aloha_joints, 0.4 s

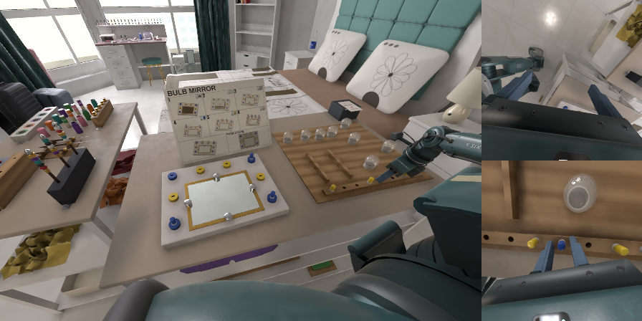R joints 96 100 -121 67 -70 55 -44, 282 -708 838, 25 1 -97, 6 -100 0, 31. L joints 135 80 -111 128 111 -103 144, 311 322 1086, 1 0 -100, 100 7 1, 110. Torso joints 395. Base. Head -26 42. Camera 105 -37 1330, 67 -33 -67, -44 -90 0
[2.362, 1.391, -1.944, 2.237, 1.930, -1.799, 2.505, 1.00, 1.675, 1.746, -2.113, 1.171, -1.222, 0.966, -0.760, 0.28, 0.395, 0.000, 0.000, 0.000, -0.456, 0.733]

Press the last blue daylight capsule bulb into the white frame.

[2.362, 1.391, -1.944, 2.237, 1.930, -1.799, 2.505, 1.00, 1.673, 1.750, -2.112, 1.175, -1.224, 0.964, -0.759, 0.01, 0.395, 0.000, 0.000, 0.000, -0.455, 0.733]
